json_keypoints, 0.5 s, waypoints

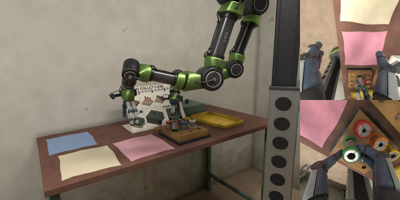R 395 183 117, 0 0 -100, 27 -96 0, 26, tips 0 -21 144, 12 22 146, -12 22 146. L 467 493 193, 0 0 -100, 85 -53 0, 126, tips 0 75 145, 12 -74 147, -12 -74 147. Base. Camera -179 1237 474, 56 -80 -20, -82 -57 -4
{"right": {"points": [394.6, 183.0, 236.5, 388.8, 205.4, 116.6, 401.3, 161.3, 116.5], "thumb": [0.0, -21.2, 144.1], "index": [11.5, 21.9, 146.0], "middle": [-11.5, 21.8, 145.6]}, "left": {"points": [467.1, 492.3, 312.9, 528.9, 454.0, 192.6, 404.8, 531.2, 193.1], "thumb": [0.0, 75.2, 145.4], "index": [11.5, -74.1, 146.5], "middle": [-11.5, -74.1, 146.5]}, "base": [0.0, 0.0, 0.000]}

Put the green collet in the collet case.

{"right": {"points": [395.2, 183.7, 222.9, 391.2, 199.0, 103.0, 399.7, 168.9, 102.9], "thumb": [0.0, -10.4, 140.2], "index": [11.5, 11.3, 142.9], "middle": [-11.5, 12.9, 142.8]}, "left": {"points": [467.0, 492.1, 312.9, 528.8, 453.9, 192.7, 404.8, 531.1, 193.2]}, "base": [0.0, -0.1, 0.000]}
